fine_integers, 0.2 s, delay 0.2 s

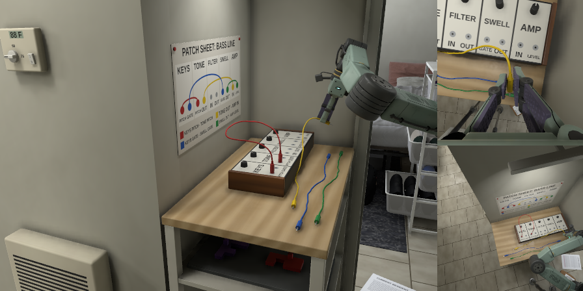R 612 143 145, 25 21 -95, 68 -74 2, 11. Base. Camera -280 1149 484, 80 -50 -32, -54 -84 -3
61201,14326,14464,-27952,-10947,-4796,1096,0,0,0

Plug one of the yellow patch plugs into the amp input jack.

62313,16584,15457,-29072,-3923,-10039,0,-6,20,0
